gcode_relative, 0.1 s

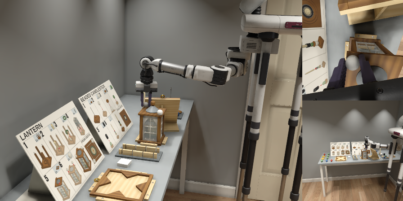R 707 368 182, 1 1 -100, -95 -32 -1, 27. Base. Camera 332 1921 672, 21 -94 -28, -97 -23 3

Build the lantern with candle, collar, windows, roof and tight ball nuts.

G91 G1 X0.0 Y0.0 Z0.0 A0.0 B0.0 C-11.9 S21.9
